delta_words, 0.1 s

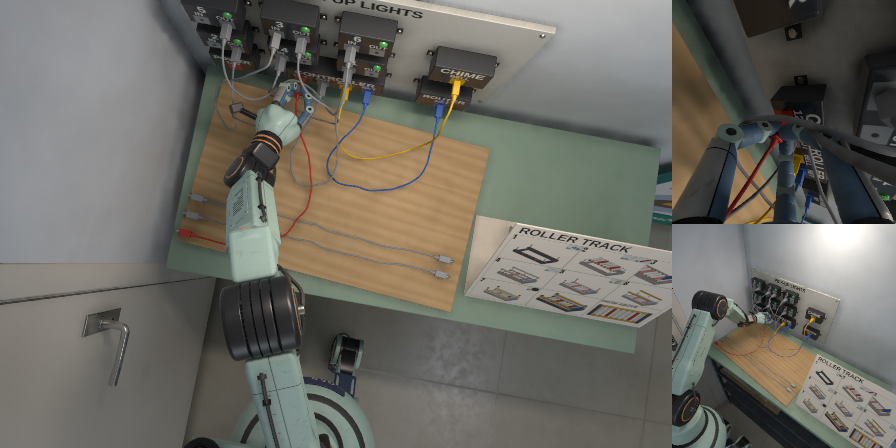R -63 1034 372, 33 41 85, 71 -70 7, 4, tips 0 -13 146, 1 2 141, -10 9 146. Base. Camera 2015, 2 100 8, 100 -2 0

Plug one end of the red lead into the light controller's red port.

R right 2 down 2 away 8 tipaway 0 close 4t500516491i491494493m520485486 B500500500
